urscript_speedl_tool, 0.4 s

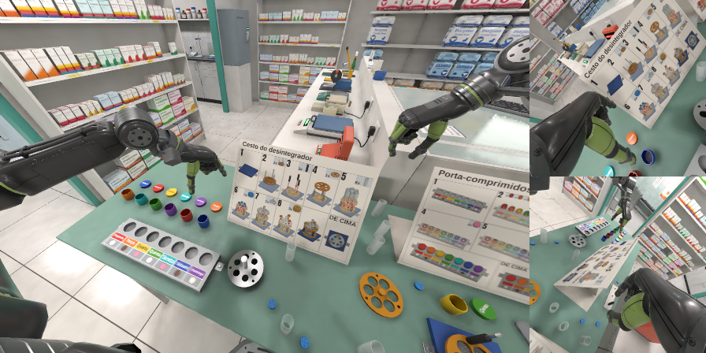R 348 246 373, 0 100 -1, -97 0 25, 16, tips 15 25 124, 15 68 125, 6 44 75, -10 40 66, -22 39 60. L -165 351 384, 0 100 0, -72 0 -69, 65, tips 15 7 124, 15 -101 125, 6 -43 74, -10 -40 66, -21 -39 59. Base. Camera 554, 0 66 76, 100 0 0

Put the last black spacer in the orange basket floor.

speedl(in_tool([0.000, 0.006, -0.001, 0.01, 0.00, 0.00]), a=5) # right
rq_move(211) # right
set_thumb([0.000, 0.000, 0.000]) # right
set_index([0.000, 0.000, 0.000]) # right
set_middle([0.000, 0.000, 0.000]) # right
set_ring([0.000, 0.000, 0.000]) # right
set_little([0.000, 0.000, 0.000]) # right
speedl(in_tool([-0.005, 0.003, 0.001, 0.00, 0.01, 0.00]), a=5) # left
rq_move(85) # left
set_thumb([0.000, 0.000, 0.000]) # left
set_index([0.000, 0.000, 0.000]) # left
set_middle([0.000, 0.000, 0.000]) # left
set_ring([0.000, 0.000, 0.000]) # left
set_little([0.000, 0.000, 0.000]) # left
set_base([0.156, 0.141, 0.183])
